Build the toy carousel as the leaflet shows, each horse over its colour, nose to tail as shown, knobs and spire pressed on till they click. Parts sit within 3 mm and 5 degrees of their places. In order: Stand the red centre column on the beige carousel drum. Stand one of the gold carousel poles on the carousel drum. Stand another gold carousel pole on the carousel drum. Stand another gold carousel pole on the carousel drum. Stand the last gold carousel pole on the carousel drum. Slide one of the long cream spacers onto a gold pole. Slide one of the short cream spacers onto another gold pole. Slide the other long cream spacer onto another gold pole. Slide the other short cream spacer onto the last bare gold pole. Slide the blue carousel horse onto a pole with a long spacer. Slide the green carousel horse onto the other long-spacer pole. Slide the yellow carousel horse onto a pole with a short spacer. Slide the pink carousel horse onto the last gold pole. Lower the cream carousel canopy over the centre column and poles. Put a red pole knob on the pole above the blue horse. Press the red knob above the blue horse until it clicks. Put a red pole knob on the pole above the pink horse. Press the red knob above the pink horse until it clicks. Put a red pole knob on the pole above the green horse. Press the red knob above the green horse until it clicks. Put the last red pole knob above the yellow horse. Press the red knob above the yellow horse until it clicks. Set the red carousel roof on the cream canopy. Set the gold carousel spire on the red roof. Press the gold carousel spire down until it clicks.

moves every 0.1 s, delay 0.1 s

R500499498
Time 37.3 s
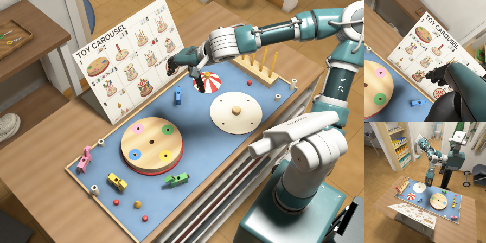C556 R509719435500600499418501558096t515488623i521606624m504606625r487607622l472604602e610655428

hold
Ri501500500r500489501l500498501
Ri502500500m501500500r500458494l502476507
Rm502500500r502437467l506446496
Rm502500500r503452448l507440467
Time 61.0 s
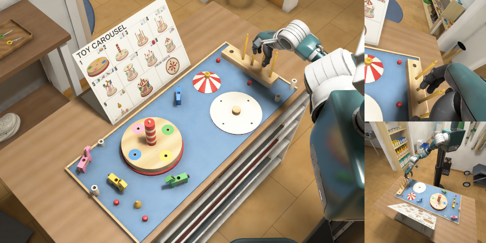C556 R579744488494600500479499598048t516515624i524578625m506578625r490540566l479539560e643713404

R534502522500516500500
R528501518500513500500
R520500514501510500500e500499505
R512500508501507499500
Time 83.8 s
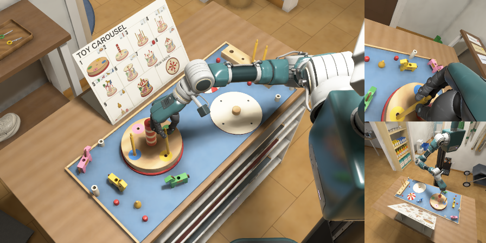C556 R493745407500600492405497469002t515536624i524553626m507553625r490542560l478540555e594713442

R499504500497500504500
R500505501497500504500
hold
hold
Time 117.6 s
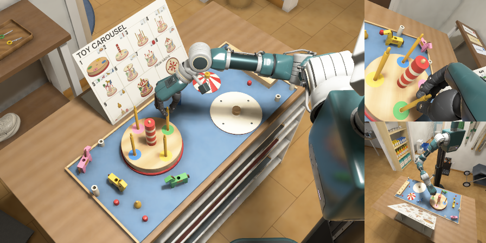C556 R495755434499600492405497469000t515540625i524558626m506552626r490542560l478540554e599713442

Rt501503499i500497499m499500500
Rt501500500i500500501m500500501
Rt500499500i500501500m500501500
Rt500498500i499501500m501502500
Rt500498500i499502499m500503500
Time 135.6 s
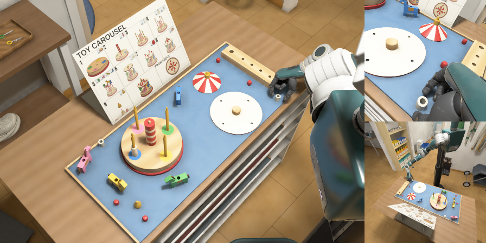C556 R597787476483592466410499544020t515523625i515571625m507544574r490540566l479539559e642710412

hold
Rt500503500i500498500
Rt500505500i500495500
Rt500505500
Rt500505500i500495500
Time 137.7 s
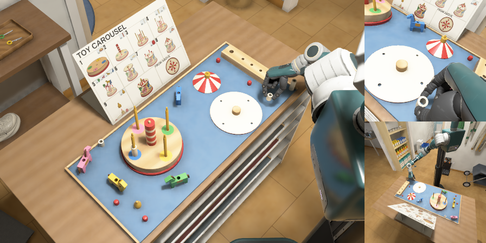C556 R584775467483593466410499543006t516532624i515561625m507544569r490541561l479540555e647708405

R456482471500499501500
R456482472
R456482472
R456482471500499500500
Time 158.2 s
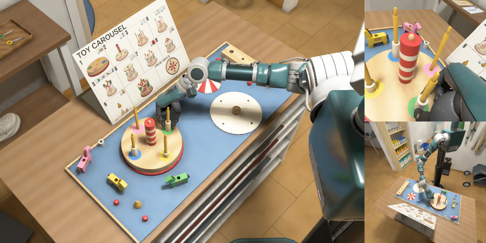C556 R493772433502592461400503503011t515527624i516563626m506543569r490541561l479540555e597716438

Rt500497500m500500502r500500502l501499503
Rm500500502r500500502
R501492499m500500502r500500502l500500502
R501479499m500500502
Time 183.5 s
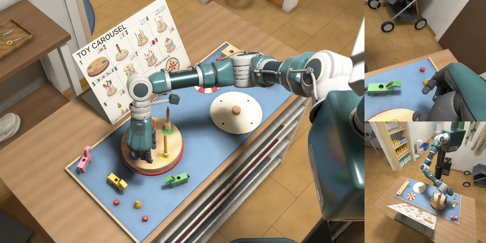C556 R484758393514599500492501400020t515522624i516571625m506543574r490541566l479539560e555709438

R521513484499481502500
R520513484499481502500
R519513485499482502500
R518512487499483502500
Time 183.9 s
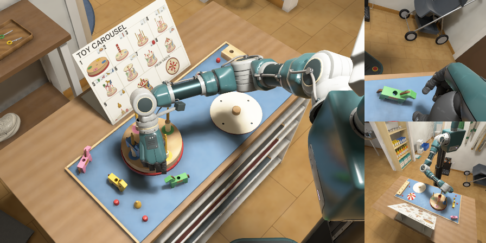C556 R492764387510599502521500402020t515522624i516571625m506543574r490541566l479539560e555711436

R515510489499486501500
R512507491499489501500
R508504494500493501500
hold
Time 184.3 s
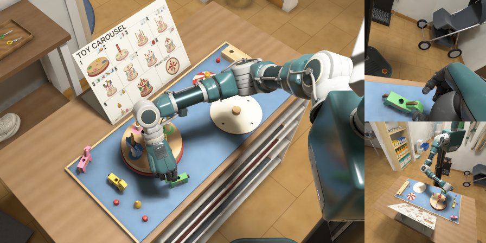C556 R498768383507600502539499408020t515522624i516571625m506543574r490541566l479539560e556713434

hold
hold
R500510499i500499500
R499520499t500505499i500494499m500500499r500500498l500501499
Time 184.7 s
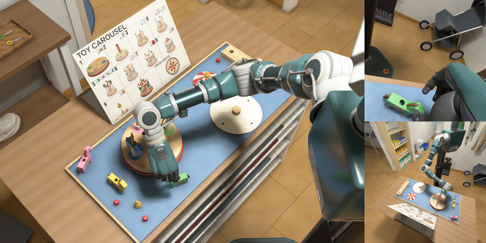C556 R498768383507600503540499409020t515522624i516571625m506543574r490541566l479539560e556713434

R500521499499500500500t500501500i500498500m500501500r500499500l500501500
R501515499t500502500i500498500m500501500
R501508499t500505499i500495499m500500498r500500498l500500498
R501502499t500499500i500499500m500500501r500501500l500499500
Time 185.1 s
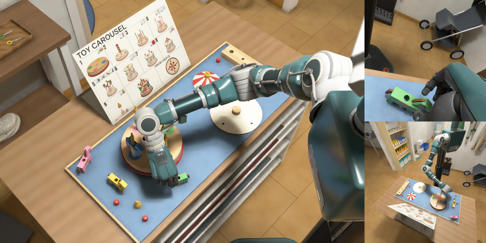C556 R498777383508600501540498409016t515525624i516568625m506544574r490540566l479540559e555715432

Rt500499501i500502501r500500501
Ri499503501
Rt500501501i499498500
Rt500505500i500494500
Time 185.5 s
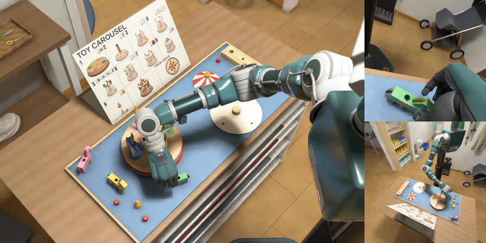C556 R498777383507600501540498409016t515525625i515568626m506544575r490540566l479539559e555715431

Rt500506500i500494500
Rt500506500i501494500
Rt500505500i501493500
Rt500505500i501494500
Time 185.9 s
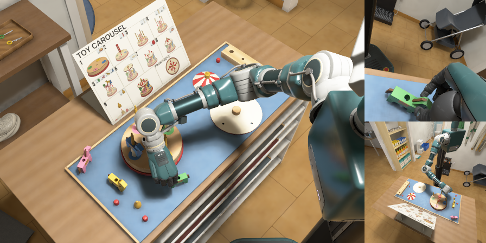C556 R498777383507600502540498409006t515531625i516561626m506544575r490540566l479539559e555715431

Rt500503500i500497500
Rt500505498i500495498m500500499r500500499
Rt500509497i501490496m500500497r500500497l501501498
hold
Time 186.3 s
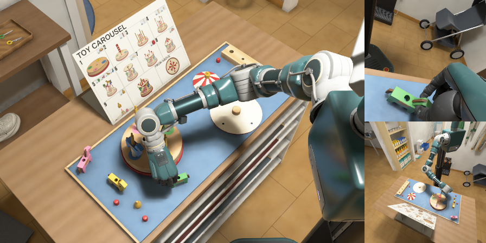C556 R498777383507600502540498409003t515533624i516558626m506544573r490540565l479539559e555715431

Rt501510497i502490497m500500497r500500497l501501497
R501499499m500500497r500500497
R501497499m500500497r500500497l500500498
R501486499m500500497r500500497l500500498
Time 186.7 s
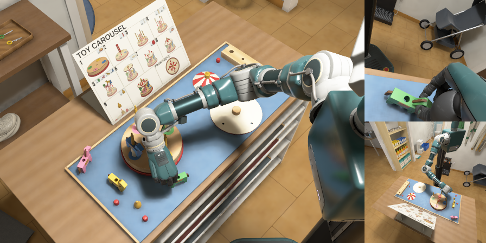C556 R498777383507600502540498409002t515534624i516558626m506544570r490540562l479540556e555715431

R501473499500501500500
R500461501500502500500t501506499i501493498m500500497r500501497l500501498
R500454503500503500500m500500497r500501498
R500450507500506500500m500500498r499502499
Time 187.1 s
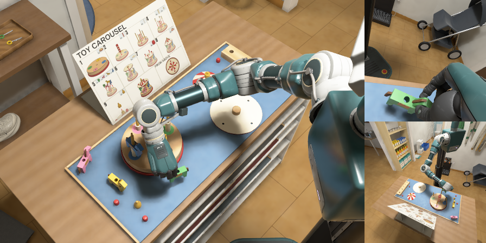C556 R497764384507600502539499408003t515533625i516558626m506544567r490540559l479540553e556713435

R499449511500509500500t501507498
R498451516500512500500t501508497i500492497
R498455520499515500500t502509497i501491497
R498462522499518499500t501510497i501490497m500500499r500501499l500501499
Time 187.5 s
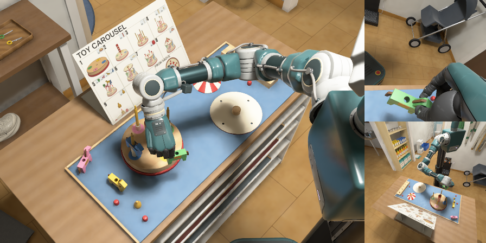C556 R497743390507600501525499403003t515533624i516558626m506544565r490542558l478541553e558706443

R498470524500518499500m500500498r500501498
R497476525500518500500l500501499e516480519
R497481525500518500500l500500499
R497486526500519500500
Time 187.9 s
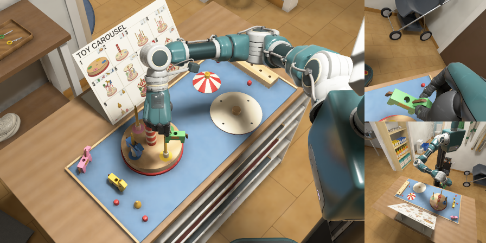C556 R495731401507600498498498400003t515533624i516558626m507544564r490543557l478542552e563698451

R497490527500519500500
R497493528500518500500
R498496528500518501500
R497499528500518501500
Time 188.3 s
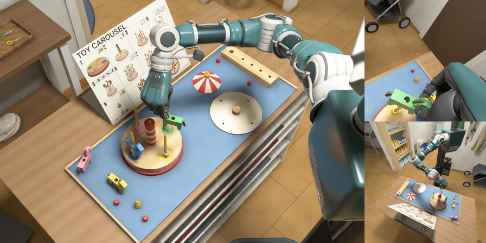C556 R493727415507600495467497406003t515533624i516558626m507544564r490543556l478542551e574689458

R497502529500518500500
R497504529500518500500
R497506529500518500500
R498508527501516500500
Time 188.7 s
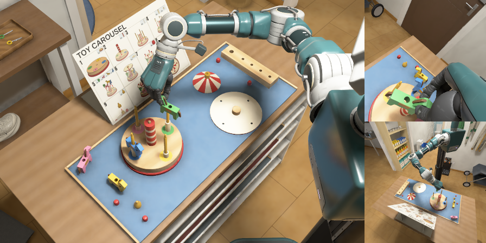C556 R491728426506600493445497416003t515533624i516558626m507544564r490543556l478542551e579687460

R498508524501514500500
R498507519500512500500
R499505513500509501500
R500502506
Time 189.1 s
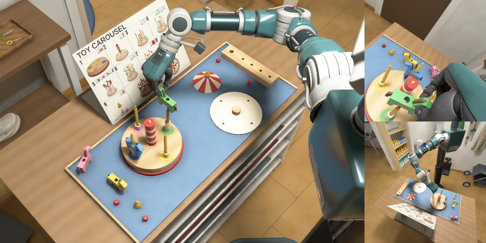C556 R490732436505599491429497429003t515533624i516558626m507544564r490543556l478542551e583687460

R501500501501501500500
R501499499
hold
hold
hold
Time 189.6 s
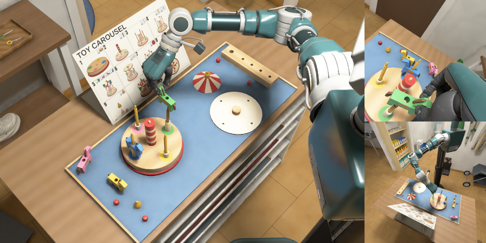C556 R489732437504600492428497431003t515533624i516558626m507544564r490543556l478542551e584687460

R501504498499501498500
R500508498497503497500
R500510498497503497500
R501509498498503497500
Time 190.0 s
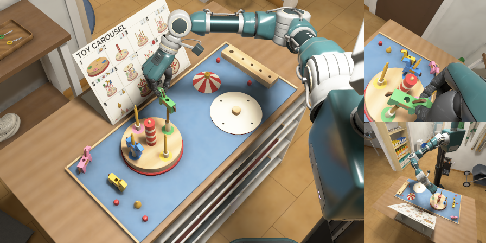C556 R489735437507599489426498433003t515533624i516558626m507544564r490543556l478542551e583688460

R502513498
R502516499
R501515499
R501510499
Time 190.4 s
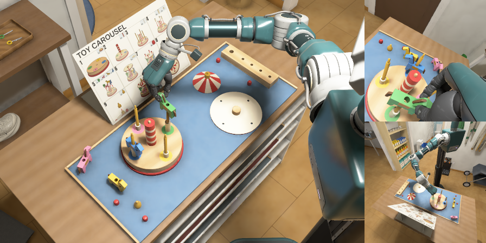C556 R490741436509599487425499434003t515533624i516558626m507544564r490543556l478542551e583690458

R501506499
hold
R501499499t502509498m500501499
hold
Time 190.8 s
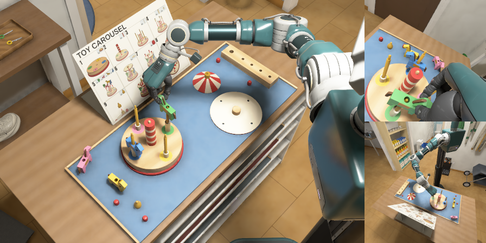C556 R489743437509599488425499434003t515533624i516558626m507544563r490543556l478542551e583692458

R501500499
R501511499
R501522499
R501526499
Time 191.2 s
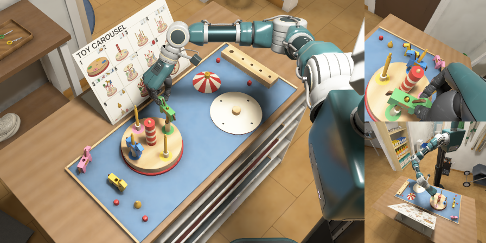C556 R489748437509599487425499434003t516533625i516557626m507545563r490543556l478542551e582694456

R501525499
R501519499
R501513498
R501509499
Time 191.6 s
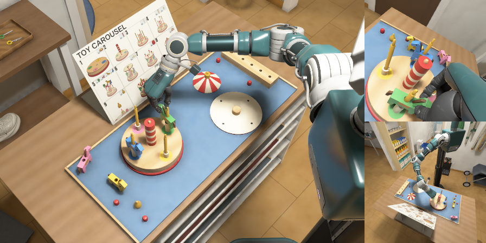C556 R489756436509599487425498434003t516533625i516557626m507545563r490543556l478542551e582698454

R501507499
hold
R501500499
hold
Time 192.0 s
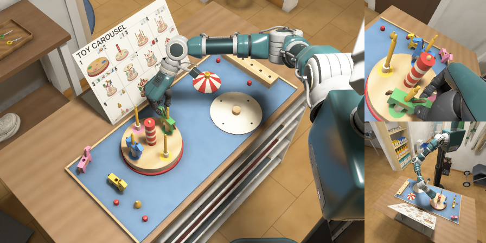C556 R489759436509599487425498434003t516533625i516557626m507545563r490543556l478542551e581700453

hold
Rt500505499i501495499
Rt500499500i500499500
Ri500501500
R502500499t500498500i500501500
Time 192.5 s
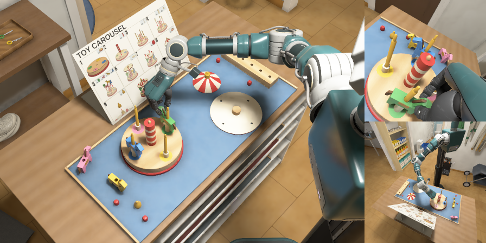C556 R489759436509599487425498434006t515531625i516558626m507545563r490543556l478542551e581700453

Ri500502500
Rt500498500i499503500
Rt500493499i499509499m500498503r500499502l501498502
Ri499509499m500499504r500498506l500499502
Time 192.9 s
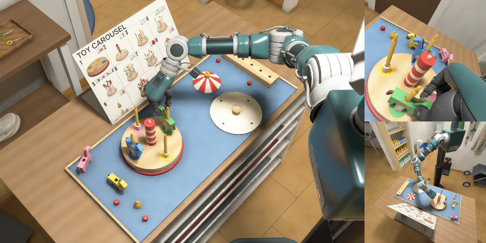C556 R489759436509599487425498434009t515529625i515561626m507545563r490542556l478542551e581700453

Rt500496500m500499507l501498505
Rm500500505
R501491499r500500502
R501478499t500501500m500500502r500500502l500500502
